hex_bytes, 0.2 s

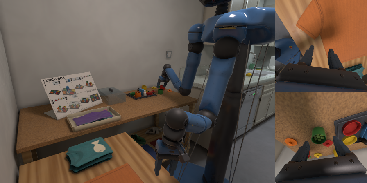R 259 426 1607, -16 94 30, -89 -1 -45, 76. L 113 466 491, -12 99 -1, -99 -12 -10, 47. Base. Camera 516, 1 29 96, 100 -2 0

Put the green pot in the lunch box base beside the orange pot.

7DD7AD84981B80D8193148008008008008008007FF800800800
